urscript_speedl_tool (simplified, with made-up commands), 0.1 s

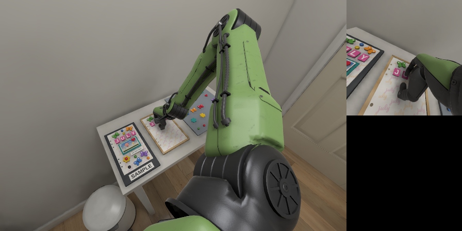R -73 579 459, -14 99 -5, -47 -2 88, 12, tips 17 28 107, 18 66 107, 7 44 74, -10 40 66. Base. Head -51 48. Camera 581, 0 75 67, 100 0 0

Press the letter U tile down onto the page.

speedl(in_tool([0.004, 0.000, -0.013, -0.04, 0.04, 0.00]), a=5)
rq_move(224)
set_thumb([0.000, 0.000, 0.000])
set_index([0.000, 0.000, 0.000])
set_middle([0.000, 0.000, 0.000])
set_ring([0.000, 0.000, 0.000])
set_base([0.000, 0.000, 0.00])
set_head([0.00, 0.00])
